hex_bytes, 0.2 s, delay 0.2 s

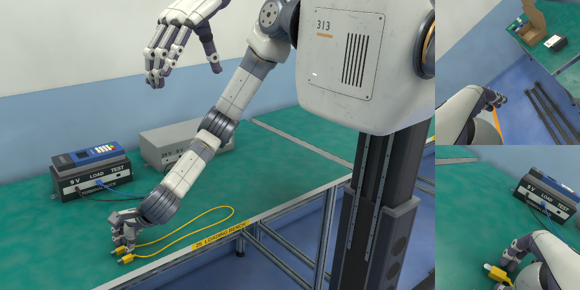R -251 660 783, -22 97 -2, -61 -12 79, 24, tips 15 27 124, 24 66 125, 6 66 125, -10 40 66, -22 39 59. L -51 151 592, 0 100 0, 82 0 57, 96, tips 15 12 123, 21 -106 124, 4 -106 125, -13 -107 122, -28 -104 102. Base. Camera 677, 0 43 90, 100 1 0

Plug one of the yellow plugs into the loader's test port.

8017FA802800800800DB67FF8278008007D38018007E6800800800800800800800800800800800800800000800800800800800800800800800800800800800800800800800800
